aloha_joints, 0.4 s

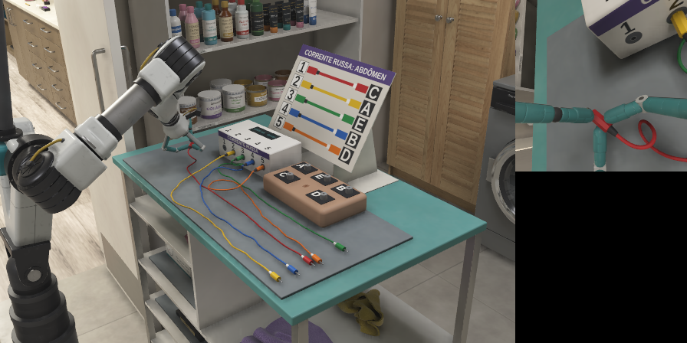R joints 129 0 -123 92 -96 34 58, 616 228 47, 51 38 -77, -53 -56 -64, 13, tips 0 -16 166, 10 5 166, -11 5 166. Torso joints 250. Base. Camera -175 -1384 832, 49 75 -44, 83 -56 -4
[2.260, -0.002, -2.153, 1.601, -1.676, 0.598, 1.013, 0.07, 0.000, -0.016, 0.166, 0.010, 0.005, 0.166, -0.011, 0.005, 0.166, 0.250, 0.000, 0.000, 0.000]

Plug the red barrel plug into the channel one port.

[2.312, -0.050, -2.189, 1.662, -1.912, 0.758, 1.574, 0.00, 0.000, -0.008, 0.162, -0.002, -0.001, 0.160, 0.001, 0.001, 0.160, 0.250, 0.000, 0.000, 0.000]
